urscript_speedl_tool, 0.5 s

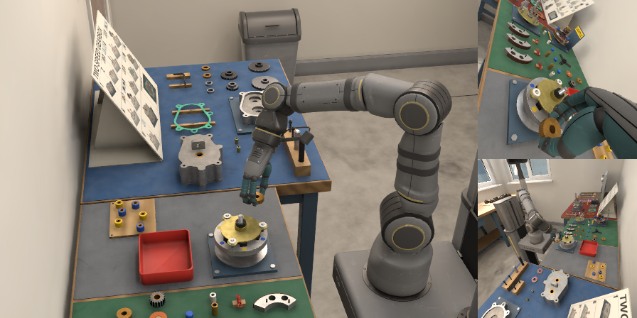R 31 878 1141, 0 100 0, -58 0 -81, 25, tips 13 20 104, 20 57 105, 6 58 105. Base. Camera 979, -1 56 83, 100 1 0

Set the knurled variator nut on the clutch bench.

speedl(in_tool([-0.022, -0.065, 0.055, -0.01, 0.01, 1.13]), a=5)
rq_move(225)
set_thumb([-0.001, -0.003, 0.001])
set_index([0.001, -0.001, 0.000])
set_middle([0.000, 0.000, 0.000])
set_base([0.000, 0.000, 0.000])
